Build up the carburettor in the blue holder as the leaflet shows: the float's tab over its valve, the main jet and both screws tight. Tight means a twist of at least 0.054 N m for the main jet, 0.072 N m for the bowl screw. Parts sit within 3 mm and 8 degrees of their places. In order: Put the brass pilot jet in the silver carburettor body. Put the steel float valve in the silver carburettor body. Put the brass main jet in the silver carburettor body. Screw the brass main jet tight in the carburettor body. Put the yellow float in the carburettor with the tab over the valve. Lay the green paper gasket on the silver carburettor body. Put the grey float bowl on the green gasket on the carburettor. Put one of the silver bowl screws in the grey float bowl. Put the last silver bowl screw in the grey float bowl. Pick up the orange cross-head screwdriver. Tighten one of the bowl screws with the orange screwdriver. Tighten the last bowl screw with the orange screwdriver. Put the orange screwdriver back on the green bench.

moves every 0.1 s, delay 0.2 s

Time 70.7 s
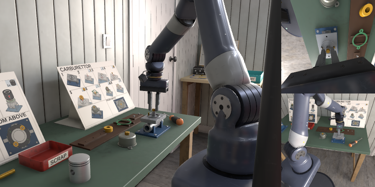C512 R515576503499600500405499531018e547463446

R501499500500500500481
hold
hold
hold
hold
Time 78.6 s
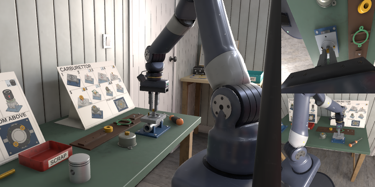C512 R515576503500600500411500545010e547463446

R500500500500557501500
R500500500500558501500
R500500500500558501500
R500500500500558501500
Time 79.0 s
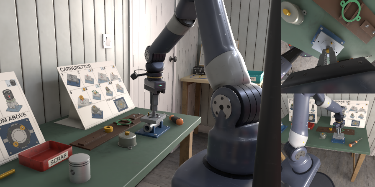C512 R515577503500600500473500596010e547463446

R500500501500558501500
R500500501500558501500
R500500501500558501500
R500500501500558501500
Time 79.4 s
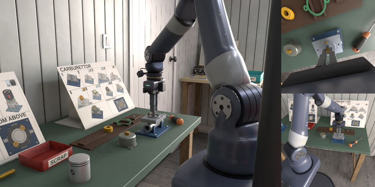C512 R515577503500600500557499582010e547463446

R500500501500559501500
R500500501500558501500
R501500502500558501500
R501500502500559501500
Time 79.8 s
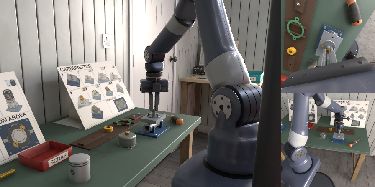C512 R515577503501600500600499508010e547463446

R501500502500558500500
R501500501500558500500
R501500501500558500500
R502500501500557500500
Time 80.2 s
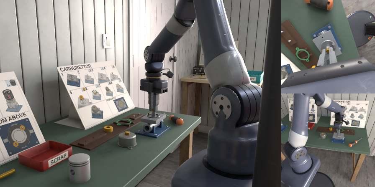C512 R515577503501600499569499428010e546463446

R502500501500557501500
R502500501500558501500
R502500500500550500500
R502500500500533500500
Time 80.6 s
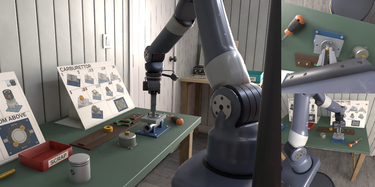C512 R515577503500600499489499401010e546463446

R502500500500517500500
R501500500500508500500
hold
hold
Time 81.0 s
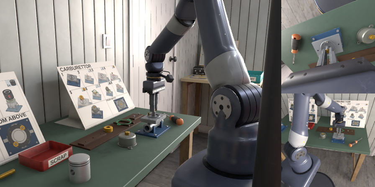C512 R515577503500600500450500414011e547463446

R501500500500501500514
R501500500500501500507
hold
hold
